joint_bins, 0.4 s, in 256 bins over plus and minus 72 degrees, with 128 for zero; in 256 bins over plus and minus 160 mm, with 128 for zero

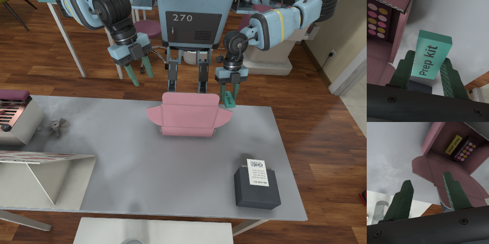R joints 120 38 -79 89 96 -86 9, 580 -168 280, 15 27 -95, -68 73 9, 46. L joints 132 33 -115 112 76 -70 94, 519 148 145, 34 7 -94, -20 98 0, 39. Torso joints 419. Base. Camera 1061 -42 693, -60 2 -80, -3 100 4

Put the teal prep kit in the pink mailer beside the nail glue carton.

131 112 130 107 132 121 95 107 124 104 134 115 132 126 131 84 130 128 128 128
